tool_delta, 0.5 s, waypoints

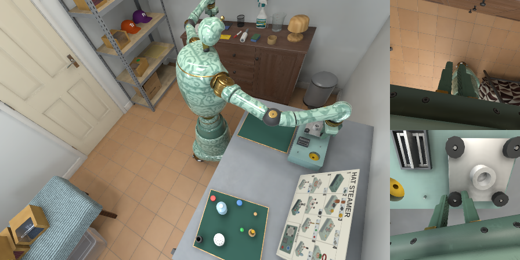R 529 966 537, 0 100 0, 30 -1 96, 24. L -1 839 1731, -1 100 0, 85 1 -53, 11. Base. Camera 1072, -16 81 56, 98 19 0

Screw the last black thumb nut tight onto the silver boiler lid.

R499500500500500502515 L500500500 B500500500
